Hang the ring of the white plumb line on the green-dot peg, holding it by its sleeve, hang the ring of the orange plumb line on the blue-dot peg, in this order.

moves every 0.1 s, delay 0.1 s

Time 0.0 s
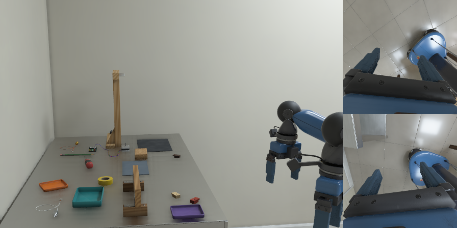C511 R591626591495600502590504543094e666591564 L583612467494600500558503581094e662580469

hold
B501498498
B502492493
B504484487
B506476481
B508468474
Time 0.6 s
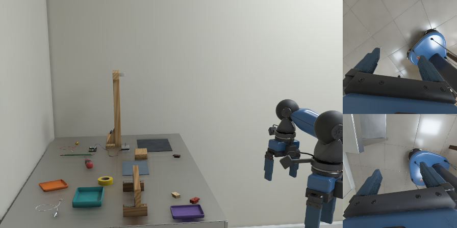C511 R591625597495600502591504540094e664591567 L579611474494600501561503579094e658580473

B510460468
B511454463
B512449458
B513444454
B514440451
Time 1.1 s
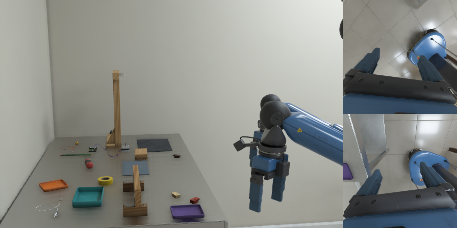C511 R585626632496600503596503527094e655591590 L556612512494600501571503570094e637580497

B514437448
B515435446
B515433446
B515433445
B514434446
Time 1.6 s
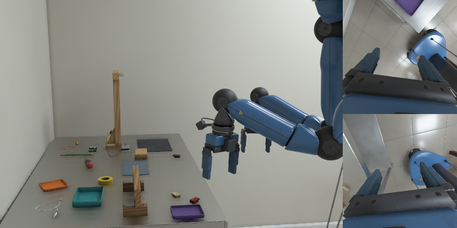C511 R587626684496600503600503507094e647591627 L533612572495600502584503554094e610579540

B514436447
B514438449
B514442452
B513447457
B511452461
